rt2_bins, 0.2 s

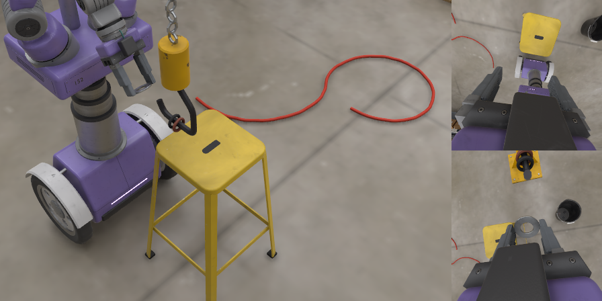R 550 -183 1126, 56 0 -83, 0 -100 0, 50. L 470 187 1197, 0 0 -100, 0 -100 0, 94. Camera 1388 -785 2036, -45 49 -74, 72 69 2

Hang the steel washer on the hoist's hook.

0 145 120 157 128 116 128 137 128 128 128 128 128 128 0
